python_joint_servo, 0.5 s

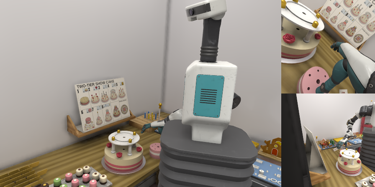R joints -58 42 129 -35 -36 81, 246 -341 112, 24 -3 -97, 94 -22 24, 96, tips 15 -26 115, 21 119 115, 4 121 117, -12 121 113, -29 118 92. Torso joints 445. Base. Camera 69 837 691, 21 -95 -25, -97 -23 4
arm.servo_j([-1.014, 0.738, 2.245, -0.610, -0.630, 1.407])
arm.gripper.move(0.096)
arm.move_thumb(0.015, -0.026, 0.115)
arm.move_index(0.021, 0.119, 0.115)
arm.move_middle(0.004, 0.121, 0.117)
arm.move_ring(-0.012, 0.121, 0.113)
arm.move_little(-0.029, 0.118, 0.092)
torso.move(0.445)
base.move(0.000, 0.000, 0.000)

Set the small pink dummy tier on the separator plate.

arm.servo_j([-1.048, 0.592, 2.223, -0.566, -0.607, 1.254])
arm.move_thumb(0.015, -0.026, 0.114)
arm.move_index(0.021, 0.120, 0.115)
arm.move_middle(0.004, 0.121, 0.116)
